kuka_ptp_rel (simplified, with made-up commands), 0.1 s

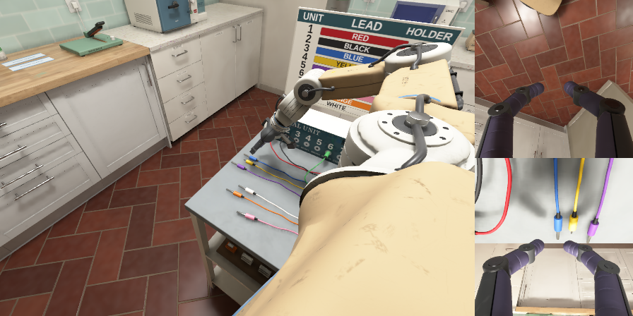R joints 86 95 -109 97 -39 -6 4, 346 -598 65, 45 -4 -89, 8 100 -1, 24, tips 0 -21 146, 0 20 147. L joints 126 42 -121 131 -71 11 114, 325 294 188, 8 5 -100, -51 86 0, 25, tips 0 21 146, 0 -20 147. Torso joints 536. Base. Head -55 44. Camera 65 -69 589, 41 -59 -70, -82 -57 0

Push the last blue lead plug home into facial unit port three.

R: PTP_REL {A1 -0.43, A2 -0.15, A3 -0.39, A4 -0.34, A5 0.87, A6 0.55, A7 -0.82}
R: GRIP(23.9)
